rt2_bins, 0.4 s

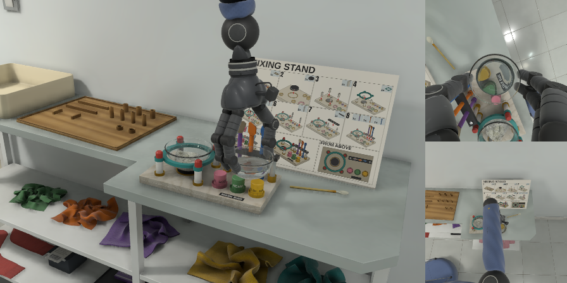R 745 -584 132, 0 -19 -98, -100 3 0, 90, tips 0 -61 177, 15 53 178, -15 51 178. Base. Camera 133 -1138 518, 62 68 -40, 75 -66 3

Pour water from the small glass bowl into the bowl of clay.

0 114 216 139 128 127 167 129 128 128 128 128 128 128 128 128 128 128 128 128
